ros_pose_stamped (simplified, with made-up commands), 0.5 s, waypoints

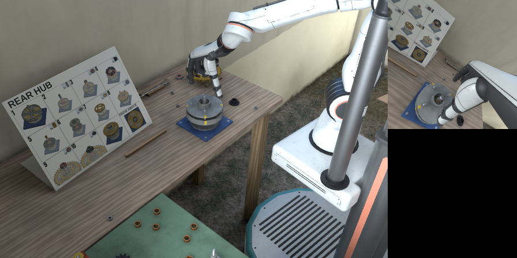R 446 277 156, -2 -1 -100, 99 13 -2, 80, tips 21 -4 178, 21 132 179, 9 62 106, -14 57 94, -30 56 84. Base. Camera -482 1052 957, 61 -47 -64, -62 -78 -1
pose: {position: {x: 0.4463, y: 0.2769, z: 0.1559}, orientation: {x: -0.660, y: -0.751, z: 0.007, w: 0.004}}
gripper: {position: 0.0801}
thumb: {thumb_x: 0.0212, thumb_y: -0.0042, thumb_z: 0.1781}
index: {index_x: 0.0213, index_y: 0.1325, index_z: 0.1791}
middle: {middle_x: 0.0086, middle_y: 0.0619, middle_z: 0.1059}
ring: {ring_x: -0.0136, ring_y: 0.0571, ring_z: 0.0936}
little: {little_x: -0.0299, little_y: 0.0557, little_z: 0.0841}
base: {forward: 0.0000, left: 0.0000, turn_left: 0.000}

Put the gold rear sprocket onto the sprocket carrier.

pose: {position: {x: 0.5178, y: 0.2178, z: 0.1373}, orientation: {x: -0.669, y: -0.744, z: 0.005, w: 0.002}}
gripper: {position: 0.0565}
thumb: {thumb_x: 0.0213, thumb_y: 0.0119, thumb_z: 0.1769}
index: {index_x: 0.0213, index_y: 0.1139, index_z: 0.1779}
middle: {middle_x: 0.0087, middle_y: 0.0613, middle_z: 0.1064}
little: {little_x: -0.0295, little_y: 0.0558, little_z: 0.0843}
